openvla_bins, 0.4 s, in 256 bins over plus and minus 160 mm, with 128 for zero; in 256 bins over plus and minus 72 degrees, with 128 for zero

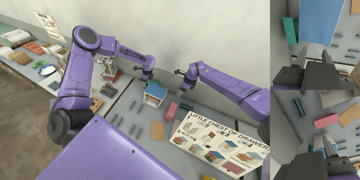R 323 14 639, 0 58 81, -62 64 -46, 50. L 86 -54 720, 2 57 82, -50 72 -49, 50. Base. Camera 773, 0 -58 -81

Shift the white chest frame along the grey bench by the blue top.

90 132 145 129 121 118 135 128 128 129 128 128 128 135 128 128 128
